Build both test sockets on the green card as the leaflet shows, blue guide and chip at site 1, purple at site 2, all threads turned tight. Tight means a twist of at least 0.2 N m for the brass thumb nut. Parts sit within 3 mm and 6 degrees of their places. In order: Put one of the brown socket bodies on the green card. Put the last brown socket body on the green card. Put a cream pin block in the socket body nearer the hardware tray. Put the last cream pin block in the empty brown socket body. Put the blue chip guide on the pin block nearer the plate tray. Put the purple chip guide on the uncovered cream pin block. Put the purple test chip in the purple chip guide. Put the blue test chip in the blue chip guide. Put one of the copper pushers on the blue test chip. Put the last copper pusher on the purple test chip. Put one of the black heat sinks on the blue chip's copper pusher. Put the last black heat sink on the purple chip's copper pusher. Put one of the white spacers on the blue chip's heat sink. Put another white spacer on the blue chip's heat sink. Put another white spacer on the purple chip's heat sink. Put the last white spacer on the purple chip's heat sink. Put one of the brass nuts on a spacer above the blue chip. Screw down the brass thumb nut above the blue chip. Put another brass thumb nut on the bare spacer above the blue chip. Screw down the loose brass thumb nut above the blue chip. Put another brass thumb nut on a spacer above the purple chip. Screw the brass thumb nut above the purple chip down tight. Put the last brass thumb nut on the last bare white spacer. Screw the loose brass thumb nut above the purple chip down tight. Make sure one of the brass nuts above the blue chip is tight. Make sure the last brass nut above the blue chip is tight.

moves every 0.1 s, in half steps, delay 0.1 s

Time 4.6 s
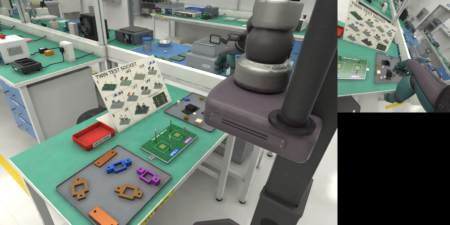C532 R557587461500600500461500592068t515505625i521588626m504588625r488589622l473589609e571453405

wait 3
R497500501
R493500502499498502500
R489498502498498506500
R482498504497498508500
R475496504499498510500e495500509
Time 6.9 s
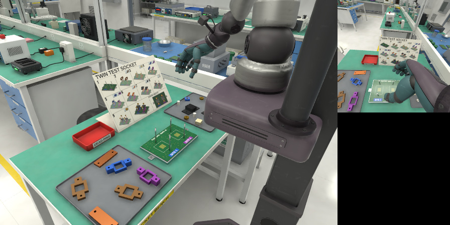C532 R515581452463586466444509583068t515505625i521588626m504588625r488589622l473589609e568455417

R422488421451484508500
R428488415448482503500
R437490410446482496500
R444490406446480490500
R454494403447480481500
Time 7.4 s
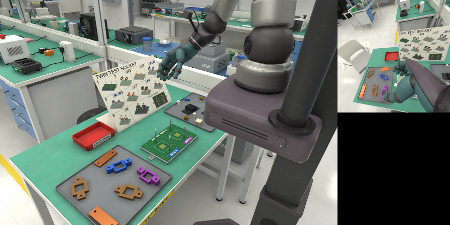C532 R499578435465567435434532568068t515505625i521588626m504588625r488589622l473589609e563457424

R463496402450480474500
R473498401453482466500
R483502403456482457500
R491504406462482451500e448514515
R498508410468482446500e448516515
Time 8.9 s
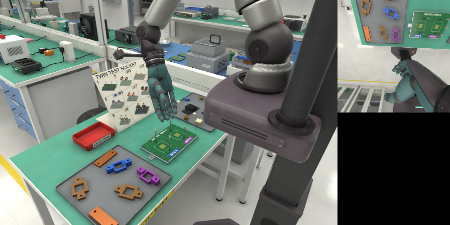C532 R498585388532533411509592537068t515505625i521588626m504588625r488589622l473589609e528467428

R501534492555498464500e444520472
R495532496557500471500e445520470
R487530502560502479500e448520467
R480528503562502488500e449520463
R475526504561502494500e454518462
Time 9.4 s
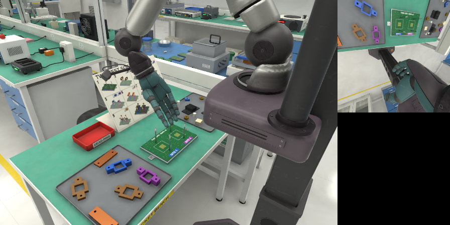C532 R498592387542553426526570566068t515505624i521588626m504588625r488589622l473589609e519471424

R470522502559504502500e456518461
R466518501557504507500e459518460
R460516501555504513500e462518459
R458512498551504518500e465518460
R455510495548506521500e469516461
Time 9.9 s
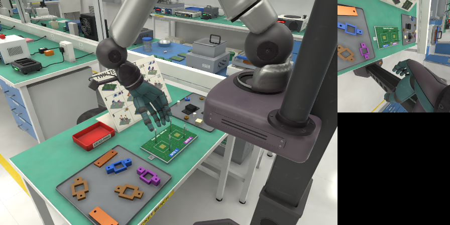C532 R491598389541578453528538588068t515505624i521588626m504588625r488589622l473589609e510475416

R456506493543506524500e472516460
R455504490539506527500e475516462
R457502489535504527500e477514464
R458500487530504528500e480514467
R462498487527504526500e482512468
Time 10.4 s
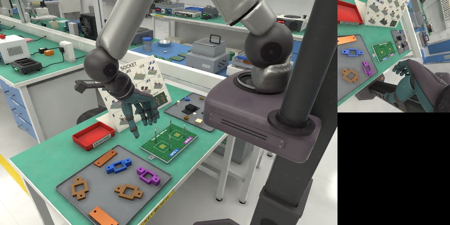C532 R480600388525594479528514595068t515505625i521588626m504588625r488589622l473589609e504478408

R465496485523504525500e485512471
R469496485520502522500e487510472
R473496486516502521500e489510477
R479496486513502517500e490508480
R482496490509502516500e493506485
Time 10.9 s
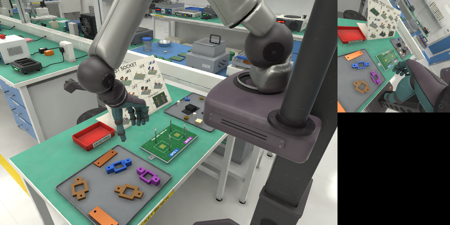C532 R472600386509599495528503596068t515505624i521588626m504588625r488589622l473589609e501480402

R486496491508500513500e494504487
hold
R497498497502500505500
hold
hold
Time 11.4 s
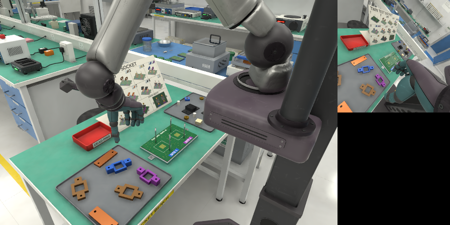C532 R468600385500600500529500596068t515505624i521588626m504588625r488589622l473589609e500481400

hold
hold
hold
R506498500
R506496500
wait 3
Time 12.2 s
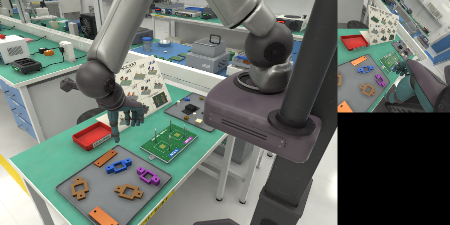C532 R469599384500600500529500596068t515505625i521588626m504588625r488589622l473589609e500480400

R504500501
R504504501
R504512501e498516499
R504524501e499528497
R503538499e501542498
R503548499e499552497
R503560499e494560498
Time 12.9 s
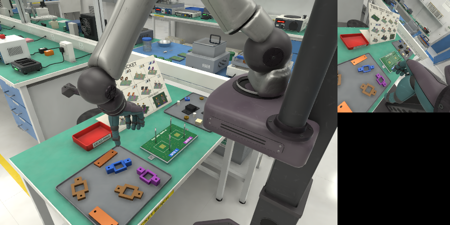C532 R469604384500600500529500596068t515505624i521588626m504588625r488589622l473589609e500484400

R504564501e492562497
R504560501e494560498
R504556501e496556499
R502550501e500554500
R502554501e499556497
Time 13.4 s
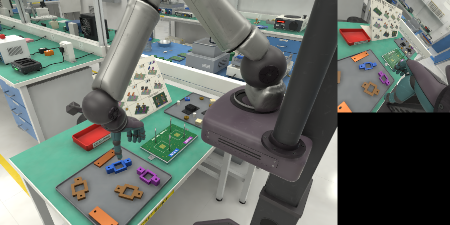C532 R469617384500600500529500596068t515505624i521588626m504588625r488589622l473589609e499496400

R502552501e501556498
R502554501e499558497
R504554501e498558499
R504554501e498556499
R504552501e498554499
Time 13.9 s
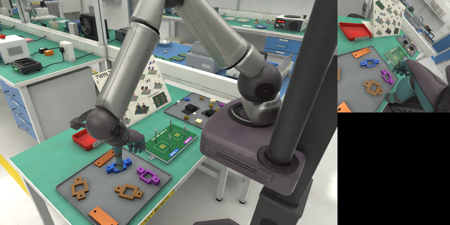C532 R469628385500600500529500596068t515505624i521588626m504588625r488589622l473589609e500507399

R503548499e500552500
R503550499e498554499
R503548499e500554500
R502550501e500554500
R502552501e499556497
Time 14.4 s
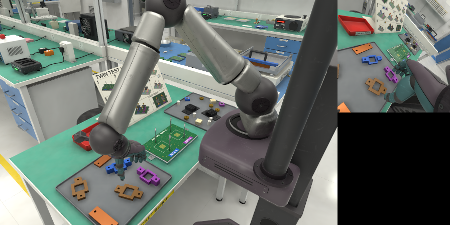C532 R469639384500600500529500596068t515505624i521588626m504588625r488589622l473589609e499518400

R504552501e499556497
R504552501e499556497
R504552501e498556499
R502552501e498554499
R502550501e498554499
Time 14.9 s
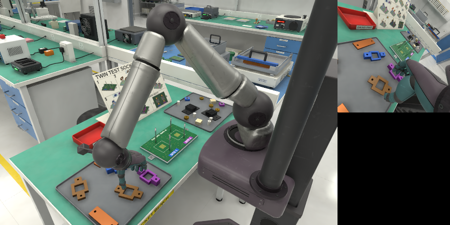C532 R469650385500600500529500596068t515505624i521588626m504588625r488589622l473589609e500529400

R502544501e503550499
R503536499e506546500
R503526499e506534502
hold
hold
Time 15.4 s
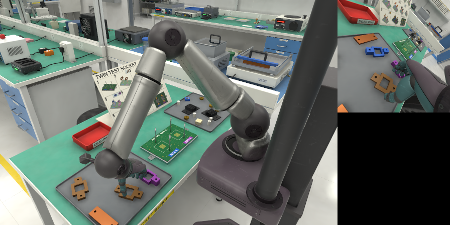C532 R469658384500600500529500596068t515505624i521588626m504588625r488589622l473589609e501539400

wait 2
R502502501
R502508501
R502512501
R501514498
R501514498
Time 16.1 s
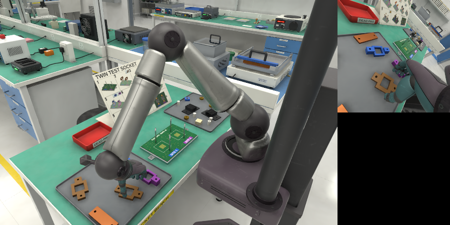C532 R469659384500600500529500596068t515505624i521588626m504588625r488589622l473589609e500540400

R501514498
R500514500
R500514500
R500514500502500501500
R502512501
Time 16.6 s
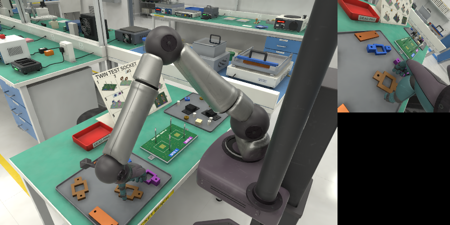C532 R468662384500600500529500596068t515505624i521588626m504588625r488589622l473589609e498542399

R502510501
R502508501
R503510499
R503510499
R503510499
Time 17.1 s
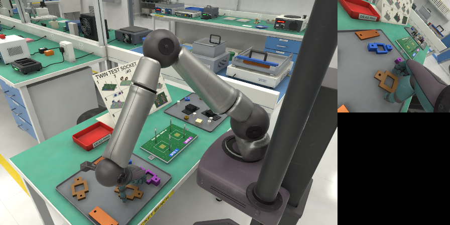C532 R468665384500600501529499596068t515505624i521588626m504588625r488589622l473589609e497544398

R502510501
R502510501
R504510501
R502498501m500501500
Rt501501500
hold
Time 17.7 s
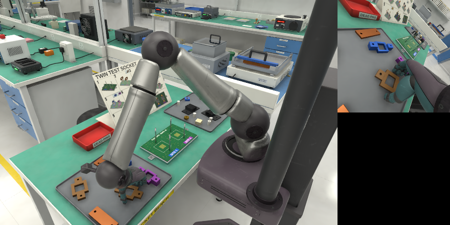C532 R468666384500600501529500596068t515505624i521588626m504588625r488589622l473589609e496545398

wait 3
R504500499t500508500i500493500m500492500r500492500l499493500
Rt500507500i500498500m500498500r500494500l499496500
R503502499t501521499i500491500m500495500r500495500l500497500
R502502501t502534493i500483498m500491499r500496500l500498500
Rt502535491i500481497m500489498r500496500l500496500
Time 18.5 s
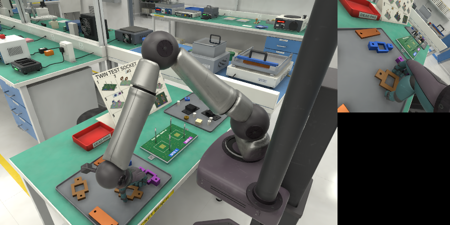C532 R468666384500600500529500596056t515513624i521584626m504585625r488583622l472585609e496544397

Rt502530491i499479496m500487498r500493500l500493500
Rt502526493i499481497
Rt501522495i499484498m500489499
Rt501518497i500487499m500491499r500499500
Rt501514497i500489499m500493499
Rt500511498i500491499m500494499
Rt500509499i500493500
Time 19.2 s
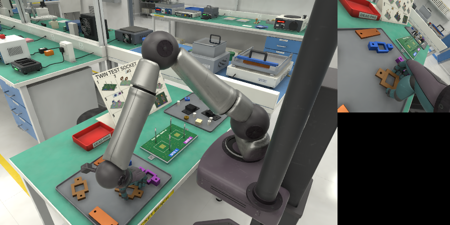C532 R468666384500600501529499596049t516517624i521581625m504582625r487577622l472577610e496545398

R503490499t500508499i500492499m500495499
R503470499t500509499
R505442504500502500500t500512498i500492499r500501500
R508416513500506500500t500513498
R519408536500510500500e561438532
R532416564500514500500t501513498e569438544
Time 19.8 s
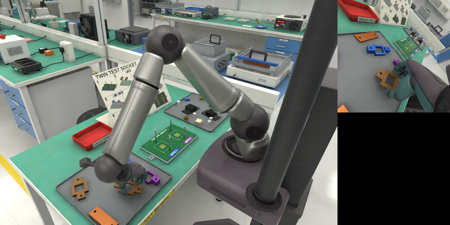C532 R468657385500600500531500595050t515516624i521581625m504581625r487577622l472577610e503537400

R545430590500518500500e576440550
R551440603500518500500e580442545
R554446606500520500500e583446540
R555446609500520500500e586450533
R556450611500520500500e586456526
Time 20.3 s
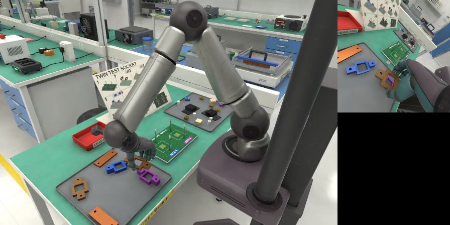C532 R476644401500600500541500591049t515516624i521581625m504581625r487577622l472577610e516527407

R555456613500518500500e582460520
R557470616501518498500e570470518
R559486616501520498500e555480519
R557502614500520500500e537490522
R554516606502518501500
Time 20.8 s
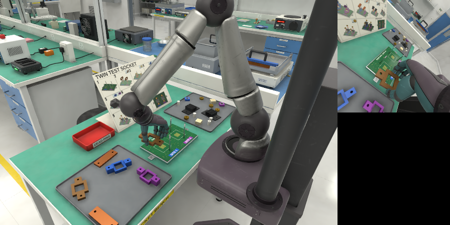C532 R487637424500600500553500585049t515516624i521581625m504581625r487577622l472577610e532519412

R546520591502514501500
R538520573502512501500
R527514550500508500500
hold
R507502511
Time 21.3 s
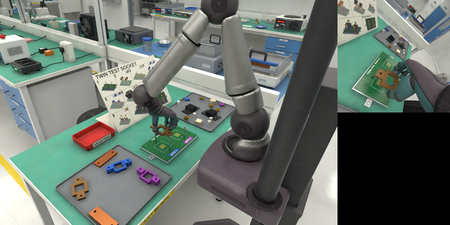C532 R496640442500600500561500579049t515516624i521581625m504581625r487577622l472577610e535519417

hold
hold
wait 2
R503502499500502500500
R503506499500504500500
R504510499
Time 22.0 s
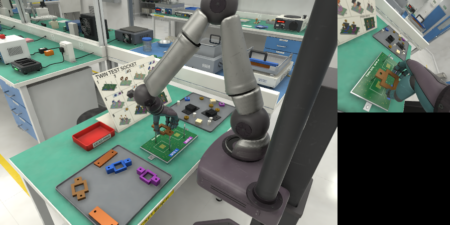C532 R496641444500600500562500578049t515516624i521581625m504581625r487577622l472577610e535519417

R504510501
R502510501t502512499i499492500r501500500
R503512499
R503512499
R503512499
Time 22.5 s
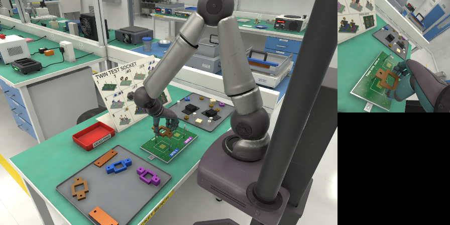C532 R496643444500600500563500578050t516516625i521581626m504581625r488577622l472577610e533520418

R502510501499500502500
R502510501
R502510501
R503512499
R504508499
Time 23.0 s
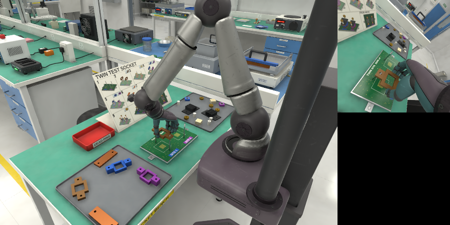C532 R496646444500600500563501578050t516517625i521581626m504581625r488577622l472577610e531521419

hold
R504502499
R502500501
R500502500t500511498i499493499m501495500
hold
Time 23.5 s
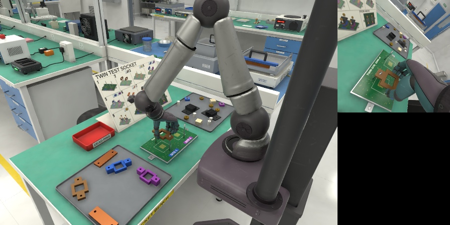C532 R496647444500600500563500578050t516516625i521581626m504581625r488577622l472577610e530522419

hold
R503500499
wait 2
R504498499501500503500
R504494499505500504500
R505494498506500506500
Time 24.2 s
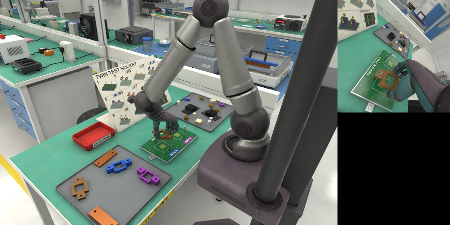C532 R496647444499600500563501578050t516516624i520581626m504581625r488577622l472577610e530522420

hold
R504500499
R504502501
R504502501500500500500
hold
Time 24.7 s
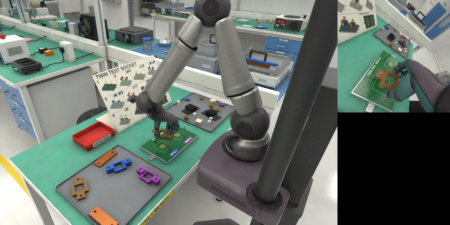C532 R497647444497600502563500578050t516516624i520581626m504581625r488577622l472577610e531521418

hold
R502500501
R500500500
R498500499
hold
R501500498
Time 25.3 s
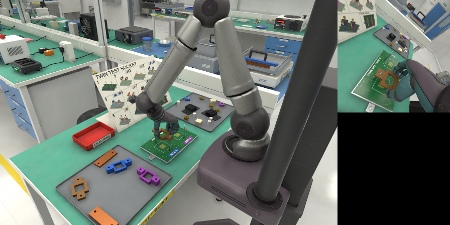C532 R496647444497600502563500578050t516516624i520581625m504581625r488577622l472577610e530522419

hold
R504500499
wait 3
R502508501
R502520501
R502532501499500497500
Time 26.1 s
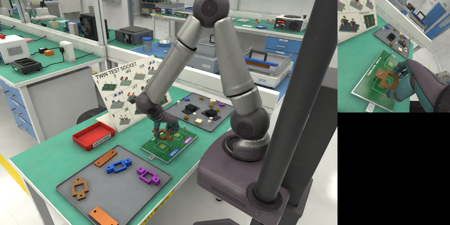C532 R496648444497600502563500578050t515516624i520581625m504581626r488577622l472577610e530522419

R503540499i501493500m499495499r500499500e467526522
R503546499e462530525
R503550499
R502546501498500499500
R502542501499500497500
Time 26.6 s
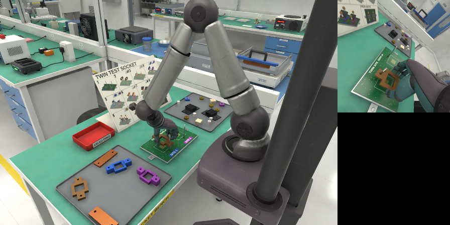C532 R496656444498600502563500578050t516516624i521581626m504581625r488577622l472577610e523527423

R502532501
R503526499
hold
hold
hold
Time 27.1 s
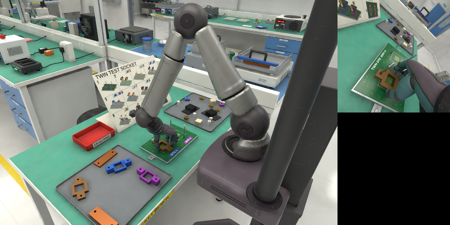C532 R496663444500600501563499578050t516516624i521581626m504581625r488577622l472577610e517531425

R502500501
hold
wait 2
Rt500509499i499495499m500497499
R502498501t500503500i500498500m500499500
R502496501t500499500i500501500m500501500r500501500l500501500
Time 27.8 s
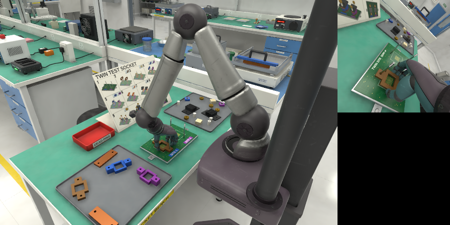C532 R496663444500600501563499578050t516516624i521581626m504581625r488577622l472577610e517531425

R503490499t500497500i500503500m500503500r500504500l500504500
R503468499t500495500i500505500m500505500r500506500l500505500
R503440499t500489500i500509500m500508500r500512500l500511499
R502408501t500492500i500505500m500504500r500509500l500510499
R501388498e589440466
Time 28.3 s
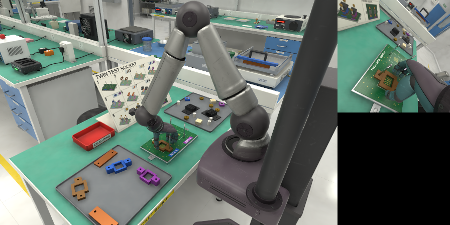C532 R496657444500600501563499578066t515508625i521589626m504588625r487586622l472586609e523526422

R492378493500504500500e588446461
R477384481500508500500e570460463
R448420460498512499500i500499500e519486477
R422460438498514499500e466512494
R402496423498516499500e424534505
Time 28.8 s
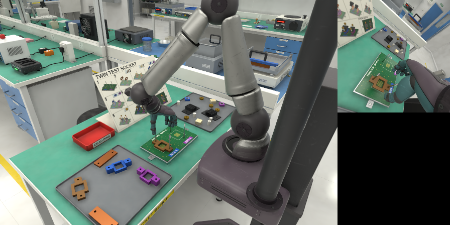C532 R493637441499600502566499575068t515505624i521589626m504589625r487589622l472591609e535519416

R395514418500516500500e406548507
R395524418500518500500
R399530420500518500500
R401534420499518502500
R401538420499516502500
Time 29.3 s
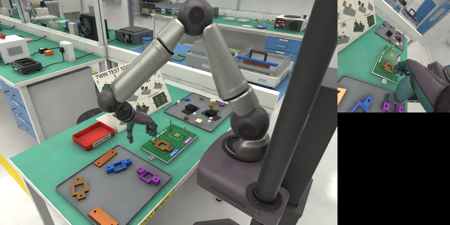C532 R472638425500600501574499567068t515505624i521588626m504588625r487589622l472591609e517528416

R399538420497516501500e408578478
R400540422497516501500
R400540422497516501500e415584447
R400540422499516502500e421582417
R401538420499516502500e425586399
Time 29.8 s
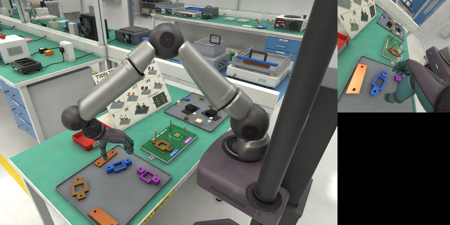C532 R449647407501600500582499557068t515505624i521588626m504588625r487589622l472591609e495547407

R401538420499516502500e432598406
R403536425499516502500e440608413
R410534430499516502500
R425528442499512502500
R442522454499510502500
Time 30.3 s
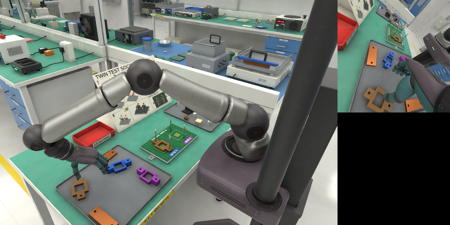C532 R430654393501600500588499547068t515505624i521588626m504588625r487589622l472591609e484564392

R465512473
hold
hold
hold
hold
